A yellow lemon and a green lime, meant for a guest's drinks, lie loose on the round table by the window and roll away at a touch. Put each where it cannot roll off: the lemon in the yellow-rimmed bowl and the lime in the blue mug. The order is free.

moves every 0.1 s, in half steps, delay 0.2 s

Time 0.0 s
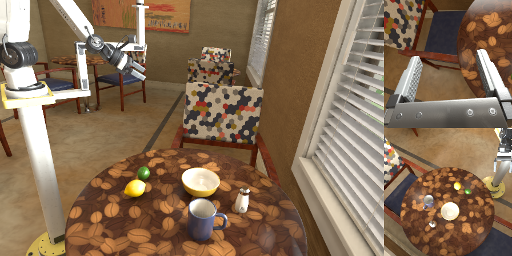C524 R457549478581552527519520404068

hold
R501512490499498501500
R501528474495496503500
R503548457490492505500
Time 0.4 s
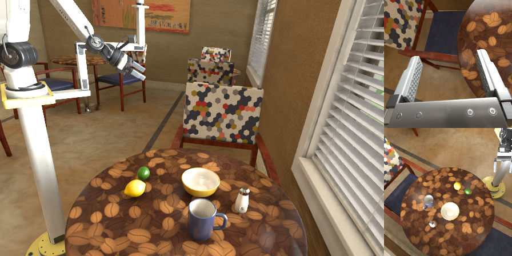C524 R457550477581552527519520404068

R504566445489490506500
R506576436486488509500
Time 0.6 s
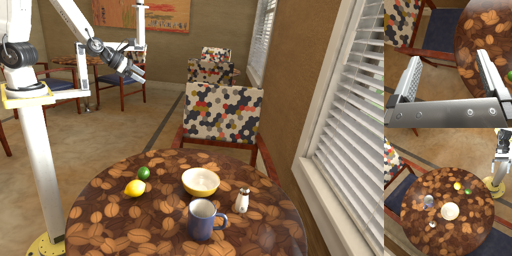C524 R457555473579554527521517404068

R506580433484486510500
R503580433482484511500
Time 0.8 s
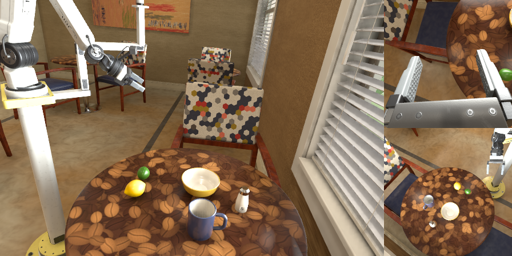C524 R458563466576558528525514404068

R503580433482484511500
R506580433482484511500
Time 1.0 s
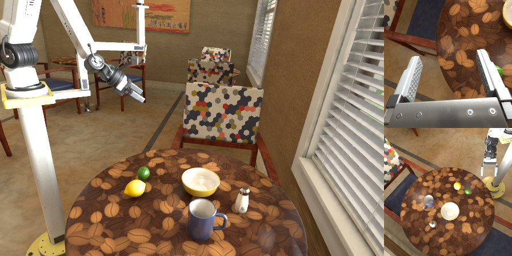C524 R458571459572563529530509405068

R504580435481484513500
R503580433481484513500
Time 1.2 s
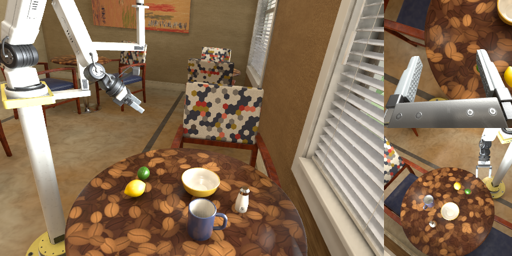C524 R458580452568568529536504407068

R503580430481484513500
R503580430482484511500
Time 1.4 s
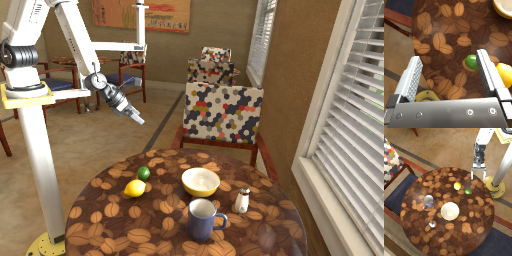C524 R459588445563573528541499409068

R504578432481484510500
R506576430481486510500
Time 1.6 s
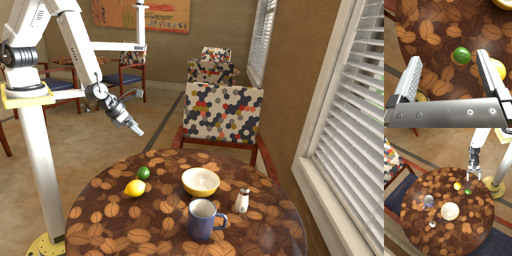C524 R459597438558577527547496412068

R506576430482486511500
R506572430485486511500
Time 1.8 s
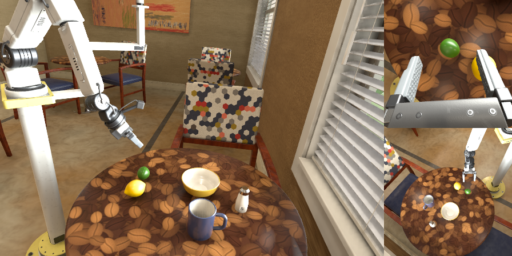C524 R459605430553581524552491415068

R506564433486488509500
R505552443489492506500
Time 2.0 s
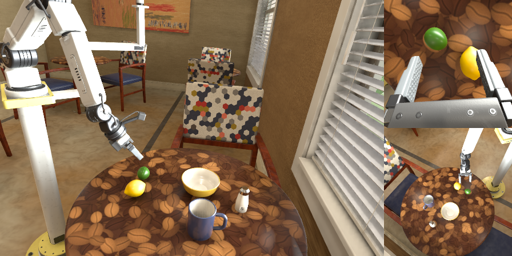C524 R460613423549584523557489418068

R505536459492494503500
R504520474
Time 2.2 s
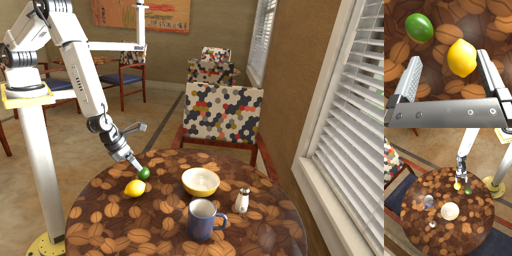C524 R460619417546587521560487421068

R502508489
hold
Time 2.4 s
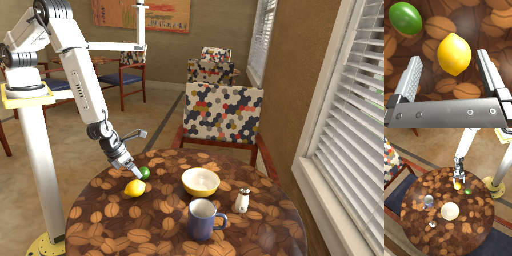C524 R460621413545587520561486422068

hold
hold
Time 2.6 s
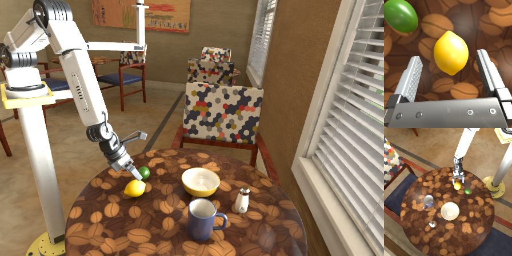C524 R460622413545587520561486422068

R500504500
R503522497
R507542493
R507550493
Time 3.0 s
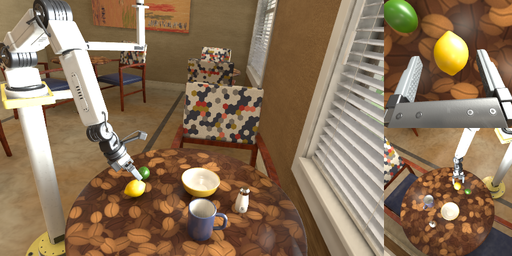C524 R460622413545587520561486422068

R505550494
R504542496
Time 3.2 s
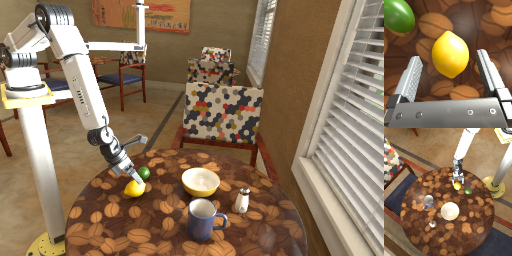C524 R461628412545587520561486422068

R503532497
R501522496
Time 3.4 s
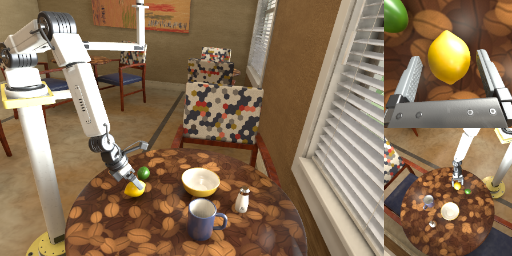C524 R462633412545587520561486422068

R500516497
hold
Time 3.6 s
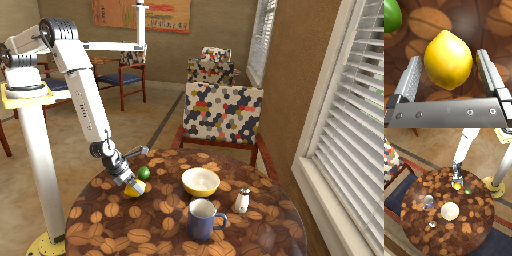C524 R462636411545587520561486422068

hold
hold
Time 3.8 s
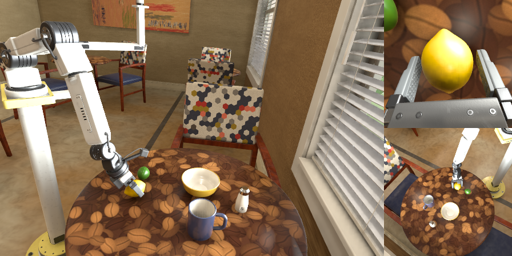C524 R462637411545587520561486422068

R500500500500500500494
hold
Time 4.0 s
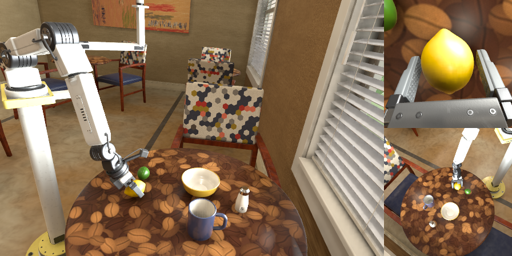C524 R462637411545587520561486422068

R501500501500500500494
R500500500500500500494
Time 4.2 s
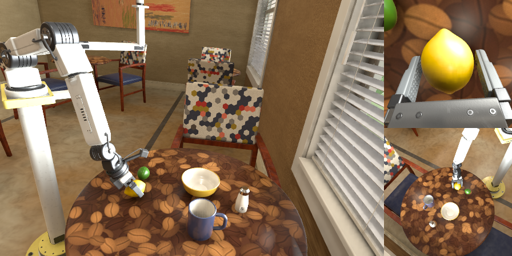C524 R462637411545587520561486422062

R500500500500500500494
hold
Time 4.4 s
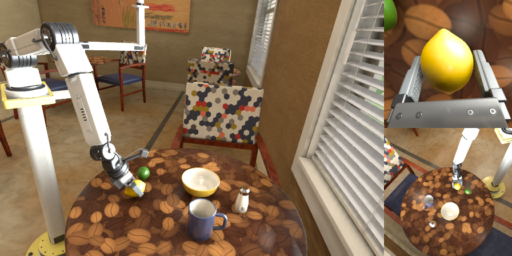C524 R462637411545587520561486422059

R500500500500500500494
hold
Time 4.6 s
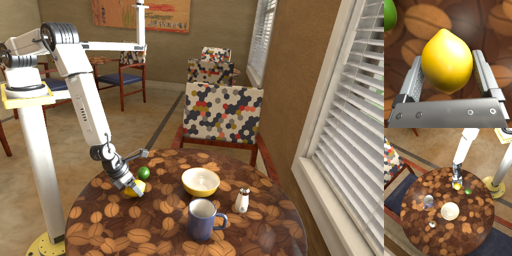C524 R462637411545587520561486422057

R500500500500500500504
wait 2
R509480502500502500500
R522460506503506500500
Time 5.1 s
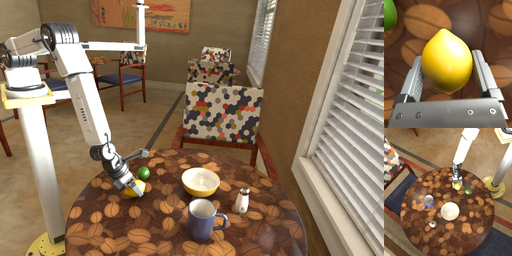C524 R462637411545587520561486422056

R549446508503514500500
R572446513506520500500
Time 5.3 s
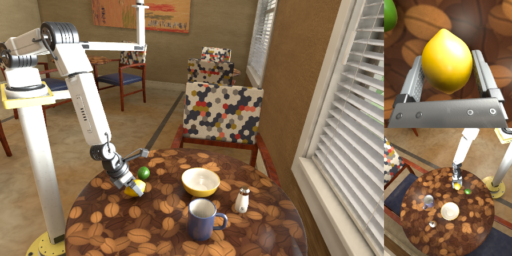C524 R463634411545587519560486421056

R590450516507526498500
R599458518508530499500
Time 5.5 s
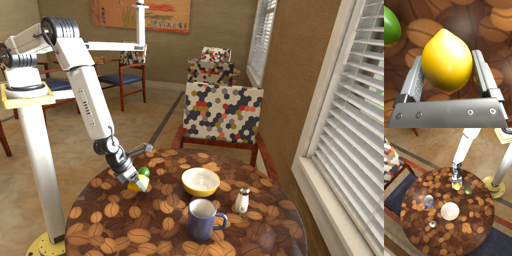C524 R469629412546587518555487418056

R600466519508532499500
R599474518510532498500
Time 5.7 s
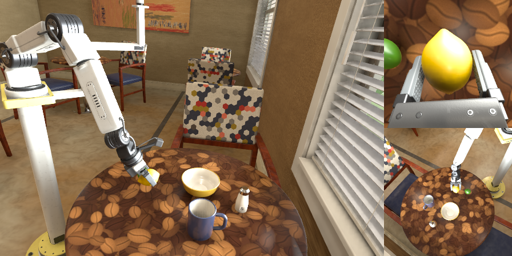C524 R479624414548586516547490412056

R596480518510530498500
R595482517507528498500
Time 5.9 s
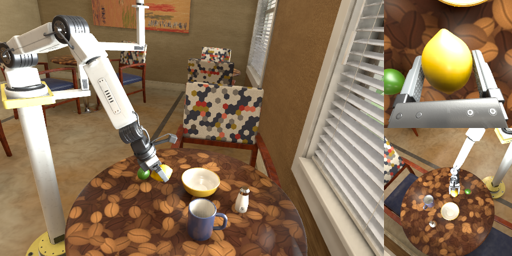C524 R490621416550586513537492407056

R590488516507526498500
R587494516507524498500
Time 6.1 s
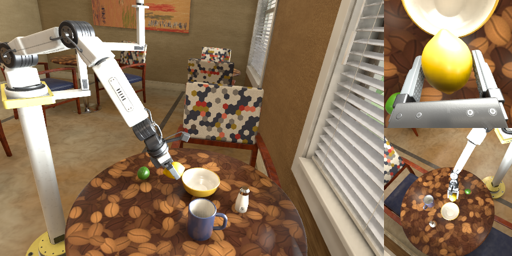C524 R500619417552585510527495404056

R576500514506520500500
R560502510504516498500
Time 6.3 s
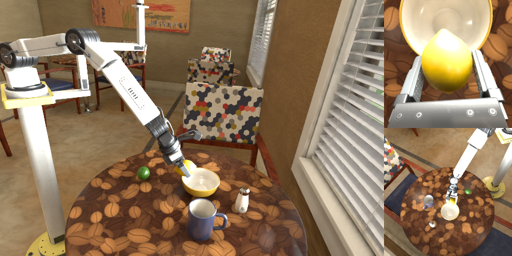C524 R510618419553584507518497402056

R537504506503510500500
R517502505
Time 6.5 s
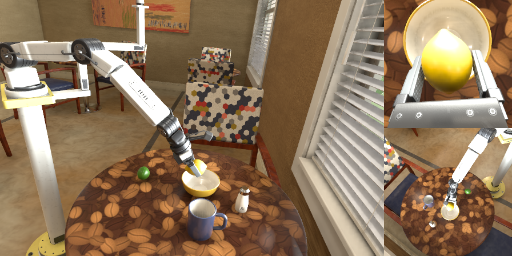C524 R517618420554584505512499401056

hold
hold
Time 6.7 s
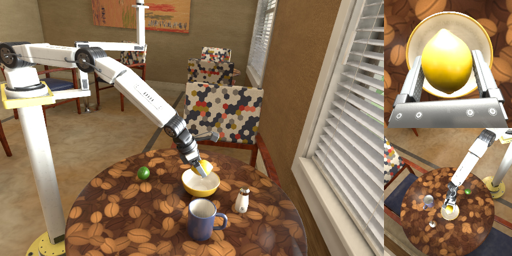C524 R520618421554584505509500400056

R500522500
R499546501
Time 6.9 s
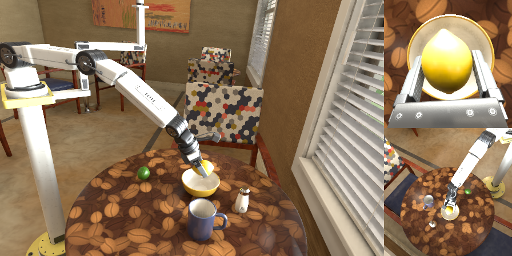C524 R521618421554584505509500400056

R497558503
R499550501
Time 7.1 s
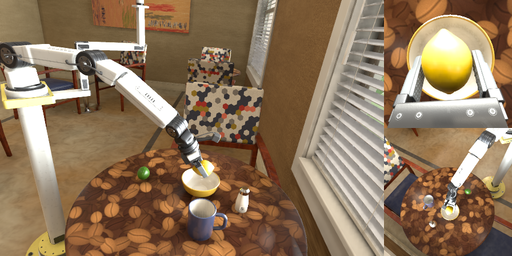C524 R521621421554584505509500400056

R500542500
R500534500
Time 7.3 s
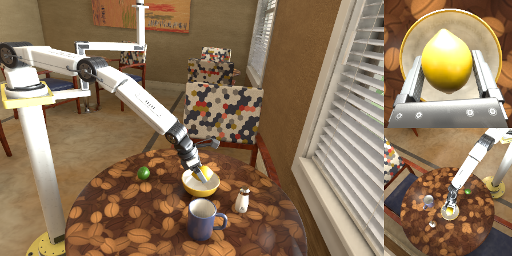C524 R520627421554584505509500400056

R500524500
R500516500500500500512
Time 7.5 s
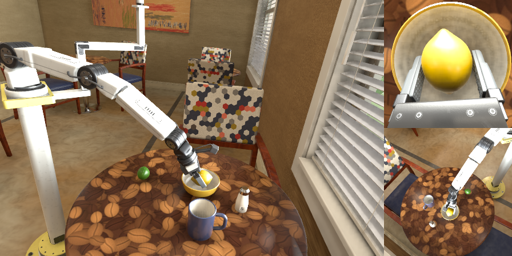C524 R521632421554584505509500400056

R501508499
hold
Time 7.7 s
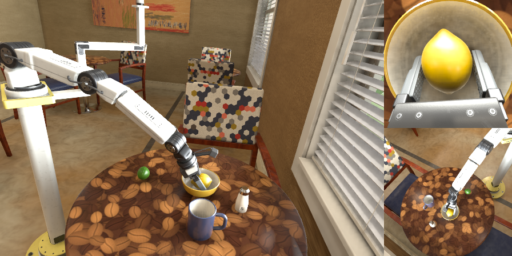C524 R521634421554584505509500400056

hold
hold
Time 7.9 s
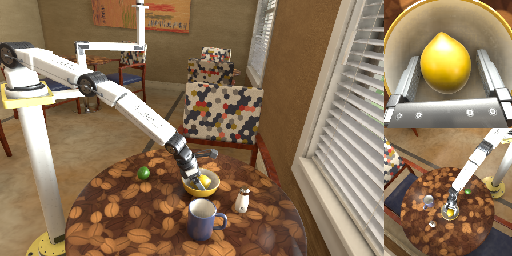C524 R521634421554584505509500400068

hold
hold
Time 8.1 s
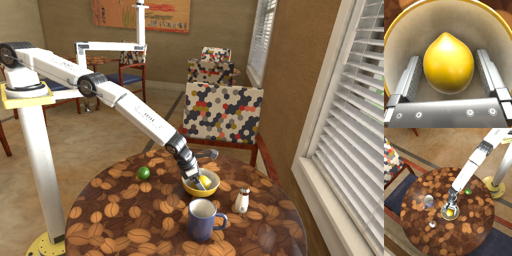C524 R521635421554584505509500400068

hold
R500480500
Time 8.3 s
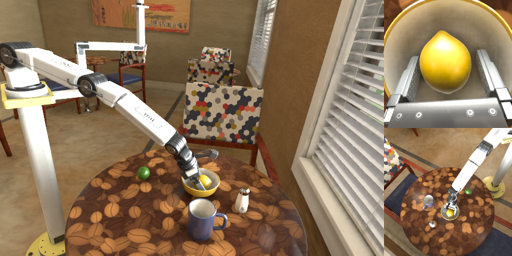C524 R521635421554584505509500400068

R496458502
R485452505503506503500
